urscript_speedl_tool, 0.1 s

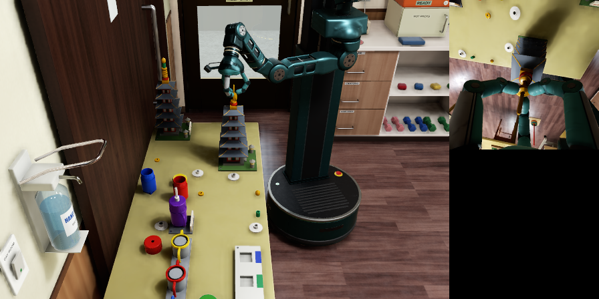R 27 765 1474, 9 99 -11, 40 7 91, 17, tips 0 -18 136, 14 8 134, -15 9 135. Base. Camera 1808, -1 57 82, 100 1 0

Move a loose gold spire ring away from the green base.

speedl(in_tool([0.007, 0.000, 0.031, 0.00, 0.00, 0.00]), a=5)
rq_move(252)
set_thumb([0.000, 0.000, 0.000])
set_index([0.000, 0.000, 0.000])
set_middle([0.000, 0.000, 0.000])
set_base([0.000, 0.000, 0.00])
